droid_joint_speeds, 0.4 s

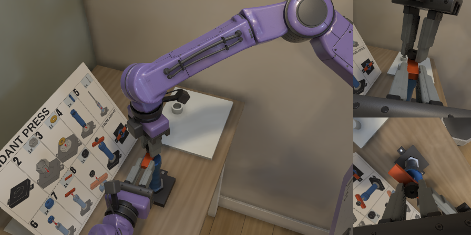R joints 122 6 50 74 -22 -84 5, 555 -27 204, 0 0 -100, -92 39 0, 24. L joints 103 38 45 95 65 -48 48, 546 17 182, 20 -98 -9, -98 -20 0, 19. Torso joints 770. Base. Camera 256 383 871, 32 -58 -74, -88 -48 -1

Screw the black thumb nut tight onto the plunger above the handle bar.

[0.26, -0.29, -0.47, 0.00, 0.51, 0.25, 1.78, 1.00, 0.00, 0.00, 0.00, 0.00, 0.00, 0.00, 0.00, 1.00, 0.000, 0.000, 0.000, 0.000]
